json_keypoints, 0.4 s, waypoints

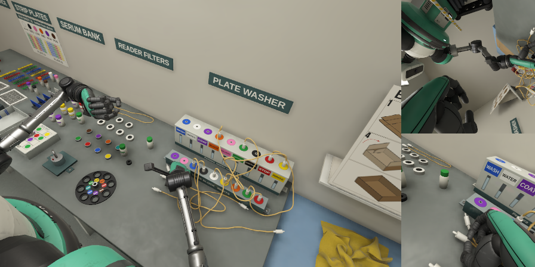R 467 10 -4, -8 31 -95, 96 28 1, 0, tips 18 37 106, 19 53 107, 7 44 66, -9 40 59, -21 39 54. L 463 189 277, 54 -84 10, 84 54 0, 6, tips 17 -32 106, 18 -62 108, 6 -44 74, -10 -40 66, -21 -39 59. Base. Camera 77 -306 754, 63 32 -70, 51 -86 7
{"right": {"points": [476.4, -27.1, 109.7, 457.0, 7.7, -4.0, 476.2, 13.3, -3.7], "thumb": [17.6, 37.2, 105.5], "index": [19.1, 53.5, 106.7], "middle": [6.7, 43.7, 66.5], "ring": [-9.4, 39.9, 59.1], "little": [-21.0, 39.5, 53.5]}, "left": {"points": [398.3, 288.9, 265.6, 474.0, 195.6, 277.3, 452.2, 181.6, 277.3], "thumb": [17.5, -31.8, 106.1], "index": [17.9, -61.9, 107.6], "middle": [6.3, -43.6, 74.1], "ring": [-9.8, -39.9, 66.3], "little": [-21.5, -38.7, 59.4]}, "base": [0.0, 0.0, 0.000]}

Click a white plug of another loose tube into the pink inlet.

{"right": {"points": [459.8, -22.6, 141.0, 446.8, -14.0, 21.6, 465.2, -6.4, 21.8], "thumb": [19.6, 54.8, 95.0], "index": [22.7, 36.4, 96.0], "middle": [6.7, 44.6, 63.3], "ring": [-10.4, 40.9, 57.6], "little": [-21.0, 40.4, 52.6]}, "left": {"points": [398.4, 288.9, 265.5, 474.1, 195.6, 277.2, 452.4, 181.6, 277.3], "thumb": [17.5, -31.7, 106.2], "index": [18.2, -62.0, 107.5], "middle": [5.7, -43.6, 73.9], "ring": [-9.9, -39.5, 66.1], "little": [-21.3, -38.6, 59.4]}}
